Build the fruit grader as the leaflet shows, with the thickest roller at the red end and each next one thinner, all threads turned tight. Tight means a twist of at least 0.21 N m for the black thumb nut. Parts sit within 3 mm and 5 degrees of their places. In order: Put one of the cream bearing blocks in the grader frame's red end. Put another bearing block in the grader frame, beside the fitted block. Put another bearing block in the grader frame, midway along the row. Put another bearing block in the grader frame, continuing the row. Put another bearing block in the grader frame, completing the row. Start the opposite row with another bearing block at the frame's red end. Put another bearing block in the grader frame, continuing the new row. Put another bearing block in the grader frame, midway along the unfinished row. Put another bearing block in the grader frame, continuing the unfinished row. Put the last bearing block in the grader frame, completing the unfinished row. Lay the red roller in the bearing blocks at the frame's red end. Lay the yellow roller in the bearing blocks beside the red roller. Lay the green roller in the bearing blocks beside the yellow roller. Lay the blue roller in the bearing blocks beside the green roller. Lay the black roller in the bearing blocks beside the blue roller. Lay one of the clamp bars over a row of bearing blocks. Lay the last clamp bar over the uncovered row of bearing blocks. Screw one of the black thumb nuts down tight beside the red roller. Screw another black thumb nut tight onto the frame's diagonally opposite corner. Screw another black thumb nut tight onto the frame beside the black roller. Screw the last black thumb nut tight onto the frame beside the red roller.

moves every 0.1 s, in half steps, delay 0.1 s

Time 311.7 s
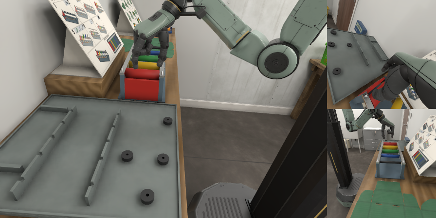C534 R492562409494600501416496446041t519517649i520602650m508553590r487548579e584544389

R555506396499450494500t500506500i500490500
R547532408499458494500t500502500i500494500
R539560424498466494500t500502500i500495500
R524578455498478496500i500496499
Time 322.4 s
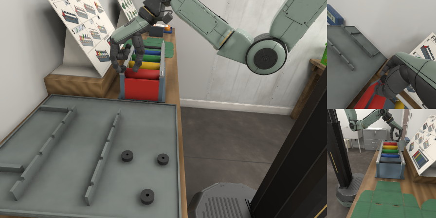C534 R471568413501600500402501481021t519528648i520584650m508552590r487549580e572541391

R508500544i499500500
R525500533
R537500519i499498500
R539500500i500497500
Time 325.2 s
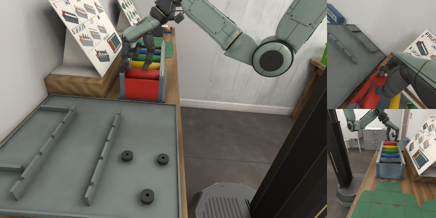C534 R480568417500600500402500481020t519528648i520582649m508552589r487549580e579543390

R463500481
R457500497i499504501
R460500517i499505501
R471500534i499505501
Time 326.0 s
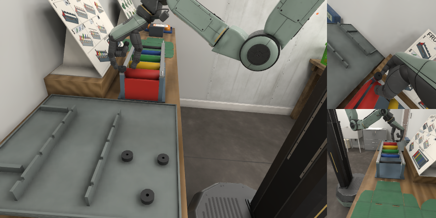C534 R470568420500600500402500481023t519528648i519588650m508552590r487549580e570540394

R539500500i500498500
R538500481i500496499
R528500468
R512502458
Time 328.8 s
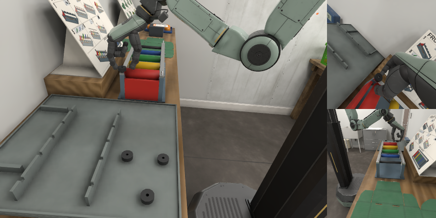C534 R469568419500600500402500481022t519528648i520586650m508552590r487549580e570540393

R537502521
R542500501i500498499
R540498483i500497499
R527500467
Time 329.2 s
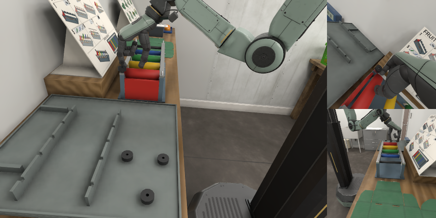C534 R477568422500600500402500482022t519528648i519586650m508552590r487549580e575541393

R511500456i500498500
R490502456
R473502464i499501500
R463502479i499503500
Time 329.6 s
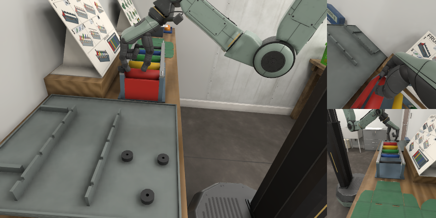C534 R478568413500600500402500481019t519528648i520581649m508552589r487549580e579543389

R456500499i499505501
R462498519
R470498532
R489500544
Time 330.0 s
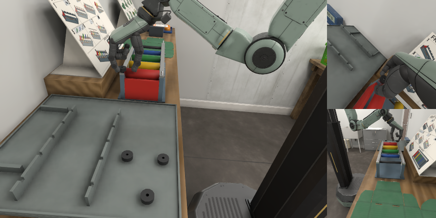C534 R470568414501600500402500481022t519528648i520585650m508552590r487549580e572541391

R507500547
R526500535i500499500
R537498519
R541500500
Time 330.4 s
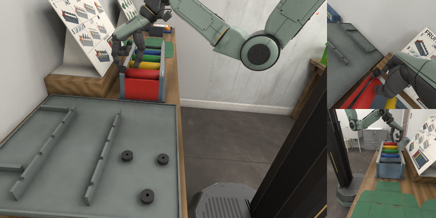C534 R472568422500600500402500481022t519528648i520586650m508552590r487549580e571540394

R539500483
R528502468i500498499
R511502456
R491502454
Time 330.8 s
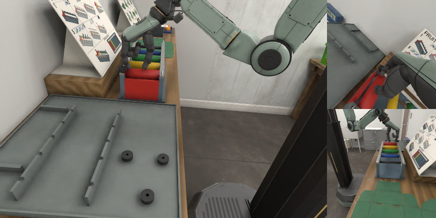C534 R480568419500600500402500482020t519528648i520583649m508552590r487549580e578542391

R474502461
R461502480
R456500499i499504501
R462498519
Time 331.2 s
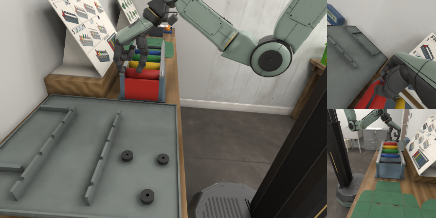C534 R474568412500600500402500481020t519528648i520583649m508552590r487549580e576542390

R470498531
R477502523
R484506509
R491504500i500499500
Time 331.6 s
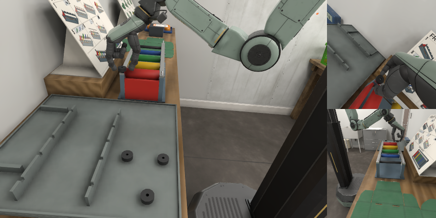C534 R467569416501600500402500481022t519528648i520586650m508552590r487549580e570540393

hold
hold
hold
Ri500498500
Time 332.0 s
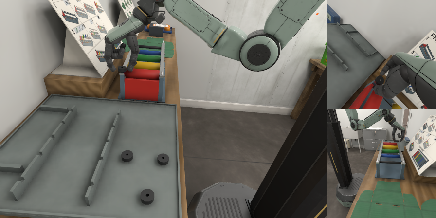C534 R467569416500600500402500481022t519528648i520585650m508552590r487549580e569540393

Rt500504501i500494500
hold
Rt500504500i501494500
Rt500506500i501494500
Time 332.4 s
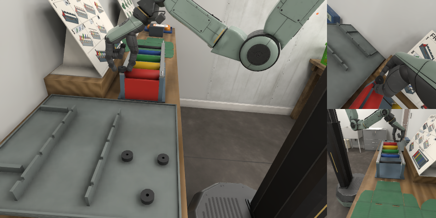C534 R467569416500600500402500481016t519531649i520580650m508552590r487549580e569540393

Ri501494500
Rt500500499i500494500
Rt500504498i500495498m500500499r500500499
Rt501510497i501491497m500500497r500500496
Rt501515497i502488496m500500496
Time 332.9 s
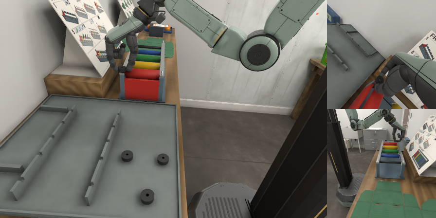C534 R467569416500600500402500481013t519532649i521576651m508552589r487549580e569540393

Rt501514497m500500496r500500496
Rm500500496r500500497
Rm500500496r500500497
Rm500500496r500500497
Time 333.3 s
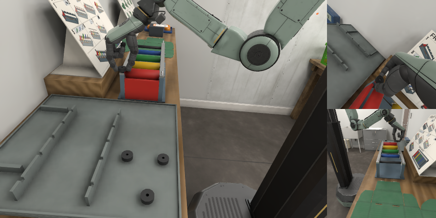C534 R467569416500600500402500481011t520534648i521576650m508552585r487549575e569540393

Rm500500496r500501497
hold
Rm500500496r500501497
hold
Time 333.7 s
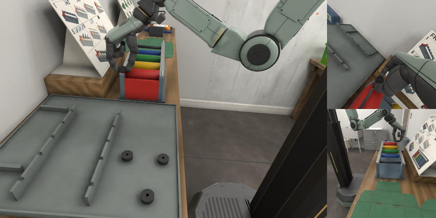C534 R467569416500600500402500481011t520534649i521576650m508552580r487550571e569540393

hold
Rm500502498r500501498
hold
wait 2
Rt501507498i501494498m500500502r500500501
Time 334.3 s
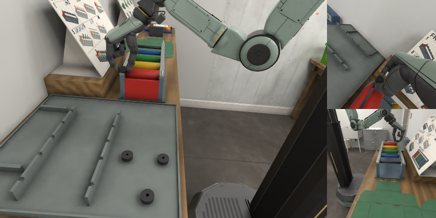C534 R467569416500600500402500481012t520534649i521576650m508554575r487551567e569540393

Rt500496500i500504500m500499503r500499503
Rt498495500i502504500m500499503
Rt492498500i508502500m500500503r500499503
Rt486503500i514497500m500500503r500500502
Rt483508500i515493500r500500502
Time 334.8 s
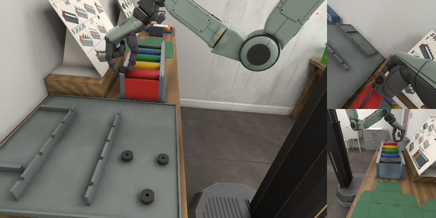C534 R467569416500600500402500481017t517530648i524579650m508554579r487550570e569540393

Rt489509500i510492500m500500502r500500502
Rt498510500i502491499
Rt507513499i495488497m500500501
Rt510514498i492486496m500500501r500500501
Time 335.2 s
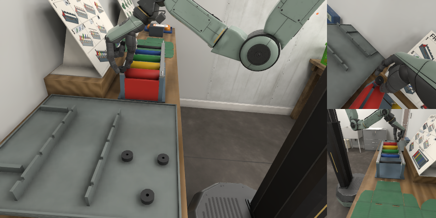C534 R467569416500600500402500481004t502539649i539571650m508554582r487550573e569540393

Rt512508499i494490497
Ri494491497m500500501
Rt512507499i493491496r500500501
Rt513508498i493491496
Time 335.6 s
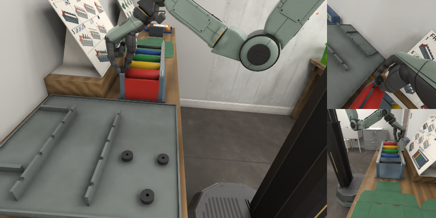C534 R467569416500600500402500481002t505541649i536569650m508554583r487550574e569540393

R501502502t514509497i493491495
Rt514511497i493490496
Rt514512497i494489496
Rt513514496i495488496
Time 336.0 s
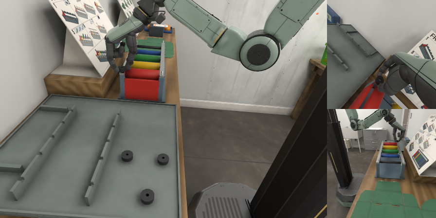C534 R467569416500600500402500481009t511535649i529574650m508554583r487550575e569540393

Ri497487496m500500501
Rt504500499i497501499
Rt501497500i498504500
Rt500496500i500504500
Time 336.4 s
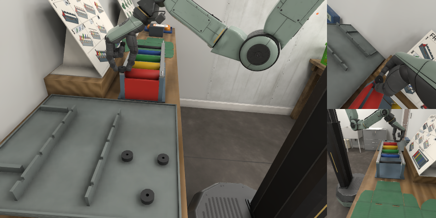C534 R467569416500600500402500481013t519533649i522577650m508554584r487550575e569540393

Rt495498500i505502500
Rt488502500i511498500
Rt483507500i515493500
Rt485509500i513491500
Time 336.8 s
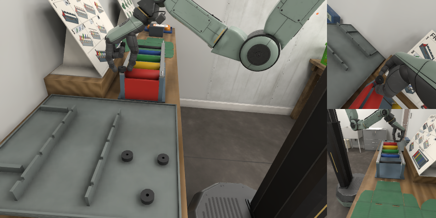C534 R467569416500600500402500481017t514530649i527580650m508554584r487550575e569540393

Rt494510499i506491499
Rt504512499i498489498
Rt511514498i493487496
Rt512508499i493489497
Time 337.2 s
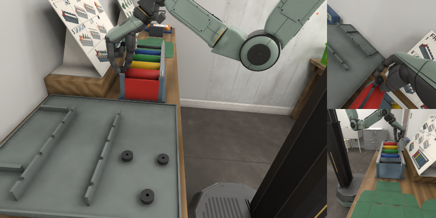C534 R467569416500600500402500481001t503541649i538569650m508554584r487550575e569540393

Ri493490497
Rt512508499i493490496
Rt512509498i493490496
Rt513510497i493490495
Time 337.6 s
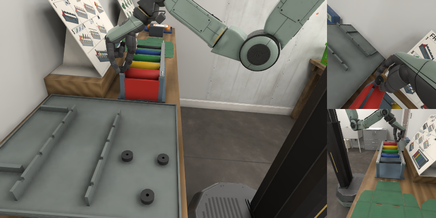C534 R467569416500600500402500481004t507539649i535570651m508554584r487550575e569540393

Rt513511496i493490495
Rt512512496i493489495
Rt511513496i494488496
Rt510514496i496487496
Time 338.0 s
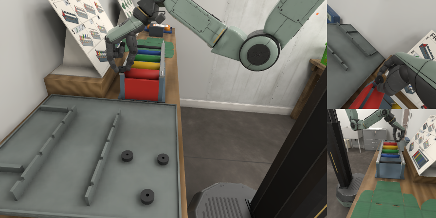C534 R467569416500600500402500481010t514535649i527575650m508554584r487550575e569540393

Rt503499500i496501500
Rt501497500i498503500
Rt500495500i500505500
Rt497497500i503503500
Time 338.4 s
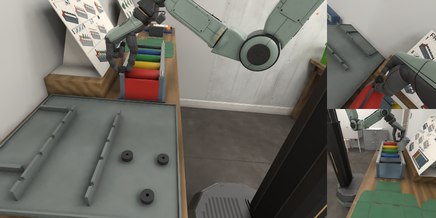C534 R467569416500600500402500481014t520533649i521577650m508554584r487550575e569540393

Rt491500500i509500500
Rt485505500i514495500
Rt484509500i514492500
Rt490509499i509491499
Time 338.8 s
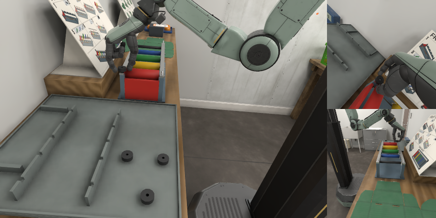C534 R467569416500600500402500481015t511531649i531579650m508554584r487550575e569540393

Rt499511499i500490499
Rt508513498i494487497
Rt510513498i492487496
Rt511507500i494491497
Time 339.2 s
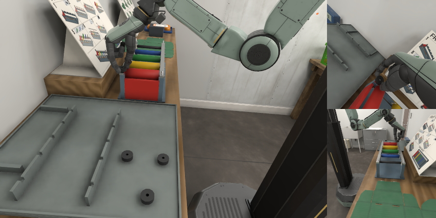C534 R467569416500600500402500481000t504542649i537568650m508554584r487550575e569540393

Rt511507499i494491496
Rt513507499i494491496
Rt513508498i493491496
Rt513509497i492490496
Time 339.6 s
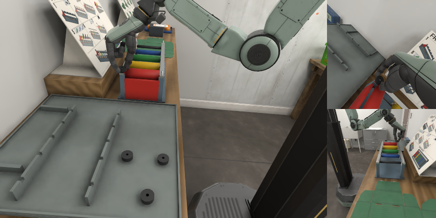C534 R467569416500600500402500481003t507540649i534570650m508554584r487550575e569540393

Rt513510496i492490495
Rt513512496i494488495
Ri496487496
Rt509515496i498487496
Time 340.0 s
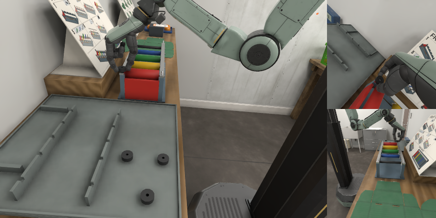C534 R467569416500600500402500481011t515534649i525575650m508554584r487550575e569540393

Rt503499500i498502500
Rt501496500i499504500
Rt499496500i501504500
Rt493498500i506502500
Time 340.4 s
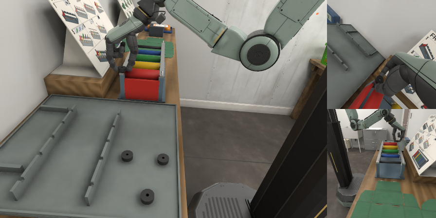C534 R467569416500600500402500481015t520532649i521578650m508554584r487550575e569540393

Rt487503500i513497500
Rt483508500i515493500
Rt487510499i511491499
Rt496510499i504491499
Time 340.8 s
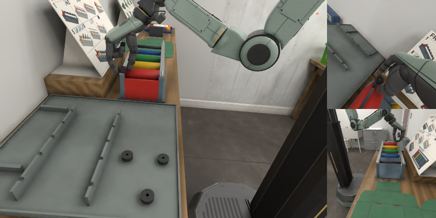C534 R467569416500600500402500481013t507533649i534577651m508554584r487550575e569540393

Rt505512499i496489498
Rt510513499i493487497
Rt511508500i493489497
Rt512508499i494490496
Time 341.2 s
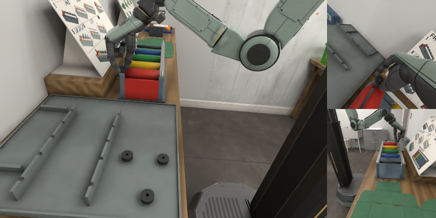C534 R467569416500600500402500481001t504541649i537569650m508554584r487550575e569540393

Ri494490496
Rt513508498i493491496
Rt514509497i493490495
Rt514510496i492490495
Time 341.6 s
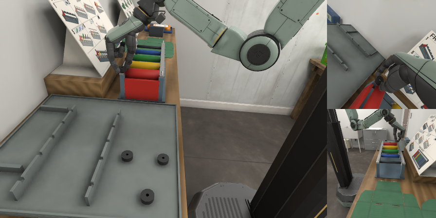C534 R467569416500600500402500481004t506539649i534571651m508554584r487550575e569540393

Rt514512496i493489495
Rt514513496i494487495
Ri496486496
Rt503500500i497500500
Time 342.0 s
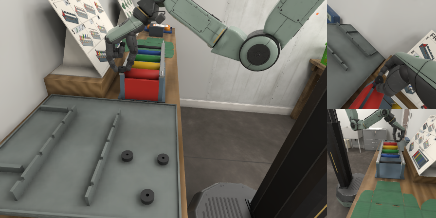C534 R466569416500600500402500481012t516534649i524576650m508554584r487550575e569540393

Rt500497500i499503500
Rt499496500i501504500
Rt495497500i504502500
Rt489501500i510499500
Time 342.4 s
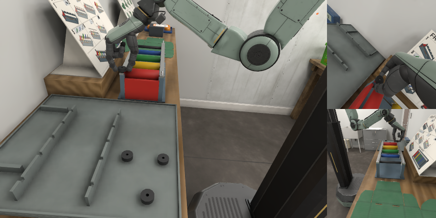C534 R467569416500600500402500481016t520531649i521579650m508554584r487550575e569540393

R500500500t484506500i515494500
Rt485509500i514492500
Rt492509499i507491499
Rt501511499i498490498
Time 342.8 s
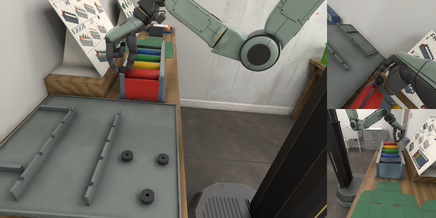C534 R467569416500600500402500481010t505535650i537575651m508554584r487550575e569540393

Rt508514498i493487496
Rt510513498i493487496
Rt511508499i494491497
Rt512507499i494491497
